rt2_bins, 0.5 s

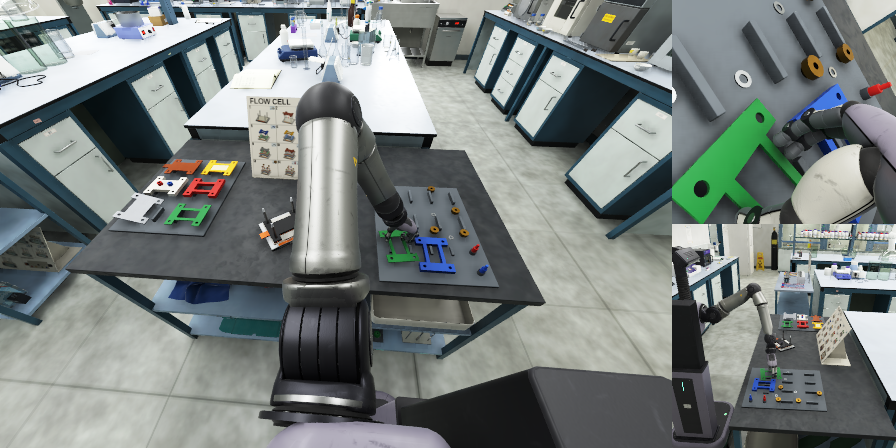R -105 -534 28, 12 3 -99, -97 -20 -13, 53, tips 13 7 104, 20 72 105, 5 72 105, -8 34 56. Base. Head -86 49. Camera 55 -81 604, 5 -66 -75, -100 -7 0

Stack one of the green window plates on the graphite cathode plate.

0 128 128 127 128 128 128 146 128 134 128 128 125 128 128 125 128 128 128 127 128 128 128 128 128
